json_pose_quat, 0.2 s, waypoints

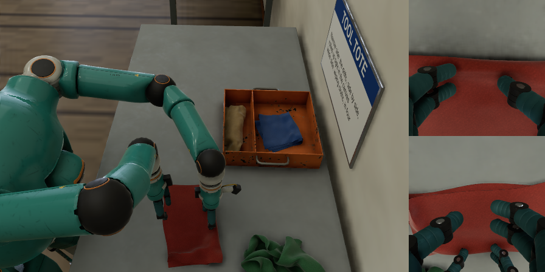R 404 -24 80, 15 -1 -99, -11 99 -2, 28, tips 0 -23 145, 12 23 146, -12 22 147. L 532 -12 29, 0 0 -100, 11 -99 0, 44, tips 0 31 145, 12 -30 147, -12 -30 147. Base. Camera 535 -664 1022, -2 70 -71, 100 3 0
{"right": {"position": [0.404, -0.024, 0.080], "rotation": [0.076, -0.057, 0.995, -0.007], "gripper": 0.028, "thumb": [0.000, -0.023, 0.145], "index": [0.012, 0.023, 0.146], "middle": [-0.012, 0.022, 0.147]}, "left": {"position": [0.532, -0.012, 0.029], "rotation": [0.002, 0.999, 0.054, -0.002], "gripper": 0.044, "thumb": [0.000, 0.031, 0.145], "index": [0.012, -0.030, 0.147], "middle": [-0.012, -0.030, 0.147]}, "base": [0.000, 0.000, 0.000]}

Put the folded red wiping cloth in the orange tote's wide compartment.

{"right": {"gripper": 0.029, "index": [0.012, 0.022, 0.146]}, "left": {"position": [0.532, -0.012, 0.020], "middle": [-0.012, -0.030, 0.146]}}
